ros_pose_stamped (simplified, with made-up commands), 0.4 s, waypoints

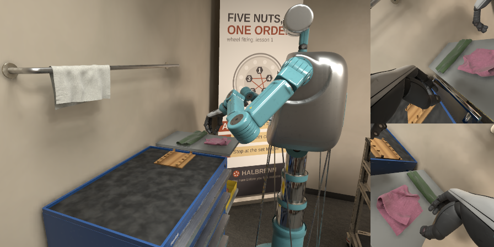R 420 -138 1063, 6 1 -100, 97 22 6, 41, tips 15 17 124, 21 73 125, 4 74 125. L 400 142 1088, 10 -1 -99, -98 15 -10, 9, tips 15 -35 124, 21 -59 126, 4 -59 125. Base. Camera -36 1286 1439, 45 -86 -24, -89 -46 -1
right_pose: {position: {x: 0.4195, y: -0.1382, z: 1.0630}, orientation: {x: 0.625, y: 0.780, z: 0.025, w: 0.021}}
right_gripper: {position: 0.0412}
right_thumb: {thumb_x: 0.0154, thumb_y: 0.0170, thumb_z: 0.1241}
right_index: {index_x: 0.0210, index_y: 0.0726, index_z: 0.1252}
right_middle: {middle_x: 0.0043, middle_y: 0.0737, middle_z: 0.1250}
left_pose: {position: {x: 0.4003, y: 0.1419, z: 1.0876}, orientation: {x: -0.650, y: 0.758, z: -0.039, w: 0.035}}
left_gripper: {position: 0.0090}
left_thumb: {thumb_x: 0.0147, thumb_y: -0.0350, thumb_z: 0.1244}
left_index: {index_x: 0.0210, index_y: -0.0587, index_z: 0.1256}
left_middle: {middle_x: 0.0040, middle_y: -0.0593, middle_z: 0.1251}
base: {forward: 0.0000, left: 0.0000, turn_left: 0.000}

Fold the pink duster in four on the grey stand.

right_pose: {position: {x: 0.4226, y: -0.1347, z: 1.0569}, orientation: {x: 0.646, y: 0.763, z: 0.021, w: 0.018}}
right_gripper: {position: 0.0466}
right_thumb: {thumb_x: 0.0154, thumb_y: 0.0147, thumb_z: 0.1243}
right_index: {index_x: 0.0210, index_y: 0.0786, index_z: 0.1252}
right_middle: {middle_x: 0.0043, middle_y: 0.0791, middle_z: 0.1252}
left_pose: {position: {x: 0.4004, y: 0.1417, z: 1.0878}, orientation: {x: -0.650, y: 0.758, z: -0.039, w: 0.035}}
left_gripper: {position: 0.0095}
left_thumb: {thumb_x: 0.0147, thumb_y: -0.0347, thumb_z: 0.1244}
left_index: {index_x: 0.0210, index_y: -0.0590, index_z: 0.1257}
left_middle: {middle_x: 0.0041, middle_y: -0.0598, middle_z: 0.1252}
base: {forward: 0.0000, left: 0.0002, turn_left: 0.000}
